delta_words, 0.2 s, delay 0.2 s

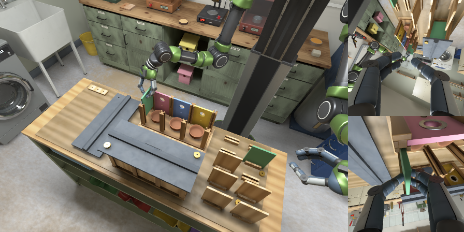R -114 730 718, -8 86 -50, 93 -12 -36, 3, tips 0 -10 145, 12 9 146, -12 10 146. L 389 512 249, -46 58 67, -69 25 -68, 21, tips 0 20 146, 12 -18 146, -12 -19 146. Base. Camera 936, 3 78 62, 100 -4 0

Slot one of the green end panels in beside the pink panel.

R right 1 down 34 tipaway 0 close 3t500512495i500487494m500487494 L right 0 tipaway 0 open 1t500500500i500500500m500500500 B500500500
